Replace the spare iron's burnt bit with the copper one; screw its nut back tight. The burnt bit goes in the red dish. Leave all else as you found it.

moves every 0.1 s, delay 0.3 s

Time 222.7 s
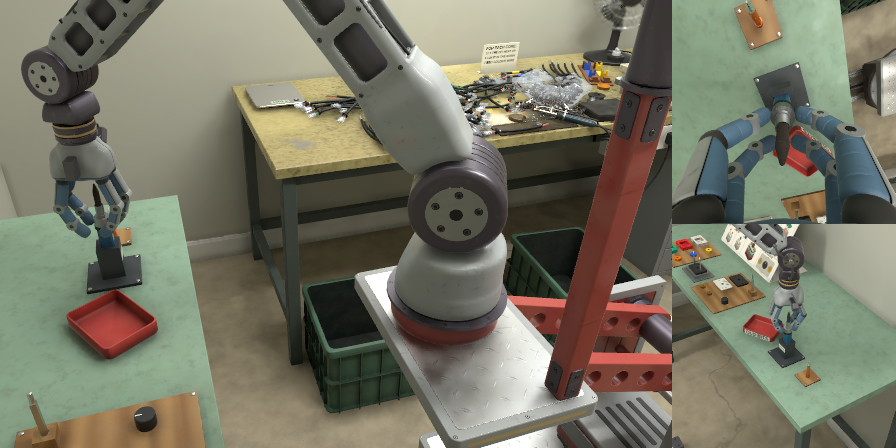C532 R401625457500600500600500501025t518479646i518520647m482514646r482486646e477508440

Rm500495500r500505500
R501500500500499500500m500495500r500505500
Rm500495500r500505500
Rt500512496i500483493m500485492r500515492
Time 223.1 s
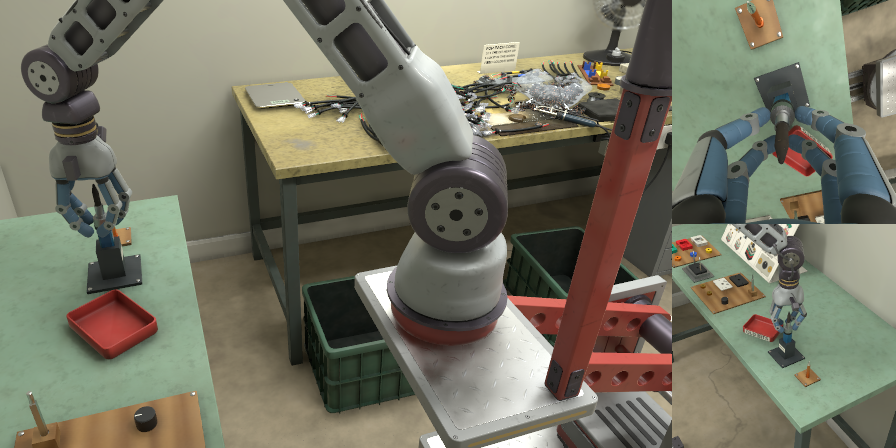C532 R401625457500600500600500501026t518478646i518520647m482509647r482491647e477508440

Rt500530486i500459476m500462472r500538472
Rt500542472i500446454m500450447r500550447
R500500500500498500500t500544468i500445450m500449443r500551443
R500500500500495500500t500543469m500450445
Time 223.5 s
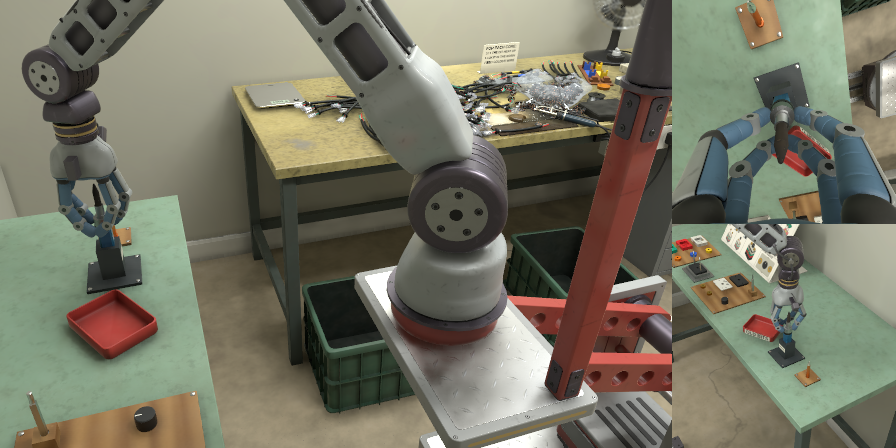C532 R401625457500600500600500502019t518481646i518516645m482505646r482495646e477508440

R501499500500490500500t500542470r500550445
R503499500500485500500
R504499501500477500500
R505500502500470500500
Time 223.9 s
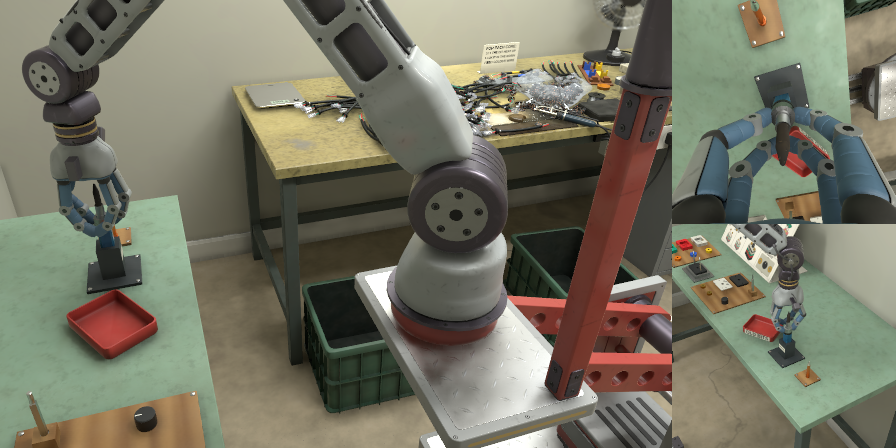C532 R401625457500600500600500509018t519483645i518516645m482504645r482496645e477508440

R506500503500460500500
R507500504500451501500
R507500506500446501500
R506500507500445500500
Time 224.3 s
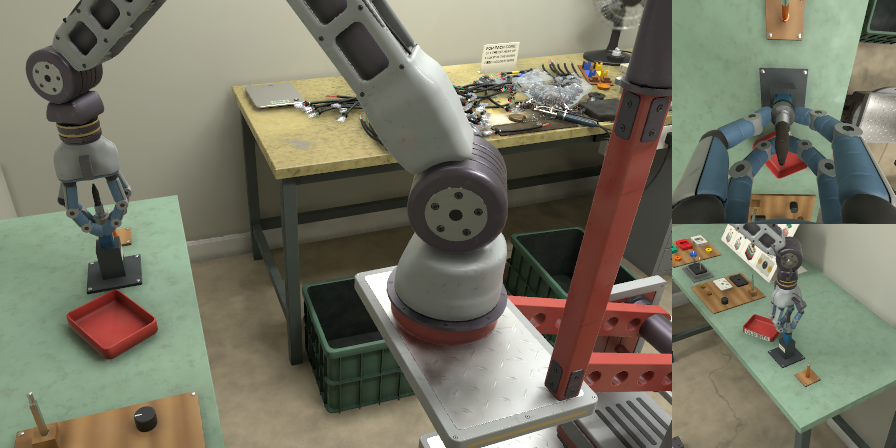C532 R403625458500600500588500548018t520483645i518516645m482504645r482496645e478507440

R504499505500458500500
R502499502500479500500
hold
R500500500
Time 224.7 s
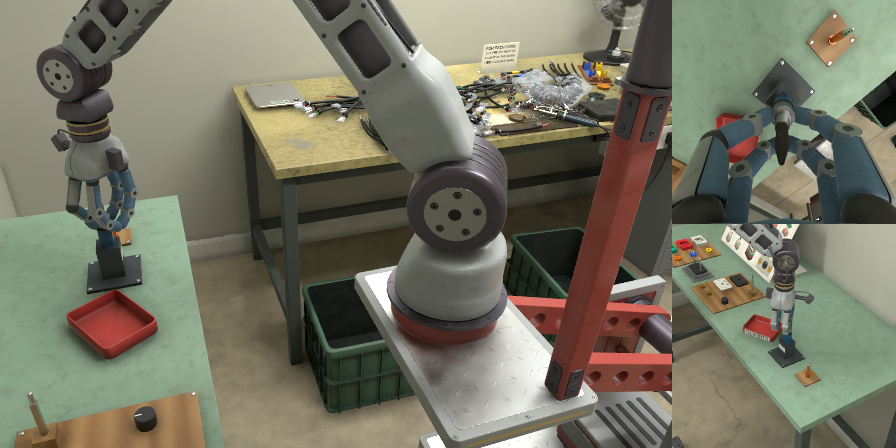C532 R405625461500600500536500593018t519483645i518516645m482504645r482496645e480506441

hold
R500500502500486500500
R501500506500463500500
R500499508500447501500
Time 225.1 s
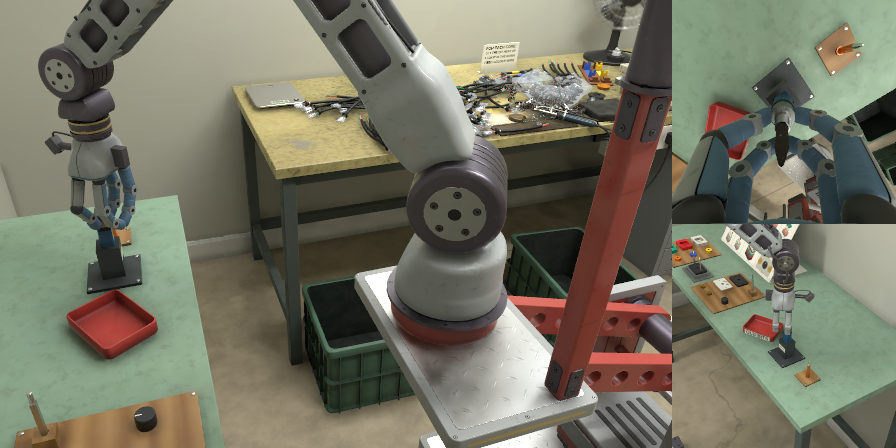C532 R405625461500600500531500595018t519483645i518516645m482504645r482496645e480506441

R499499509500442501500
R497499508500441500500
R495500507500441500500
R494500506500441500500
